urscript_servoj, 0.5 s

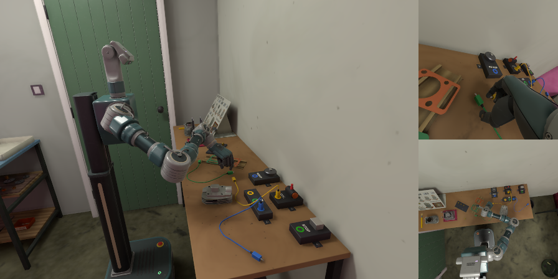R joints 56 41 -70 114 24 -102 102, 542 -141 45, 11 3 -99, 77 -64 6, 19, tips 15 23 124, 15 71 126, 7 44 74, -10 40 66, -22 39 59. Torso joints 707. Base. Camera 292 -1148 581, 15 93 -35, 98 -18 -5
servoj([0.9823, 0.7212, -1.2243, 1.9894, 0.4269, -1.7739, 1.7741])
rq_move(204)
set_thumb([0.015, 0.023, 0.124])
set_index([0.015, 0.071, 0.126])
set_middle([0.007, 0.044, 0.074])
set_ring([-0.010, 0.040, 0.066])
set_little([-0.022, 0.039, 0.059])
set_torso([0.707])
set_base([0.000, 0.000, 0.0000])

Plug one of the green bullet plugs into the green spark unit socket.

servoj([0.8748, 0.6912, -1.1853, 2.0375, 0.2508, -1.8722, 2.1156])
set_base([0.000, 0.000, -0.0002])
